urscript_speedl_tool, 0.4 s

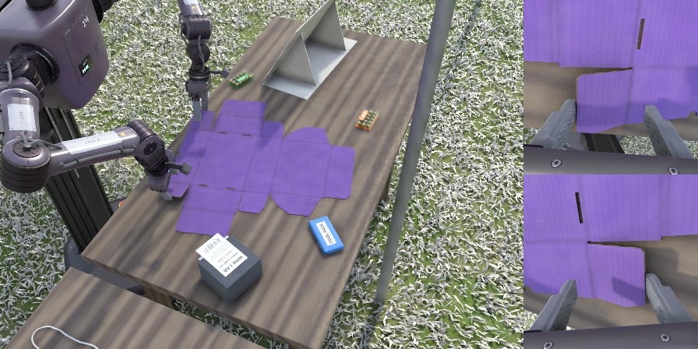R -332 1111 1015, 6 95 31, -19 31 -93, 72. L -267 1110 1335, -6 95 -31, -18 -31 -93, 72. Base. Camera 1156, -4 73 68, 100 6 0

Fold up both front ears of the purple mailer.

speedl(in_tool([0.000, -0.108, -0.046, 0.68, 0.00, 0.00]), a=5) # right
rq_move(93) # right
speedl(in_tool([0.001, 0.107, -0.047, -0.67, 0.00, -0.01]), a=5) # left
rq_move(93) # left
set_base([0.000, 0.000, 0.000])
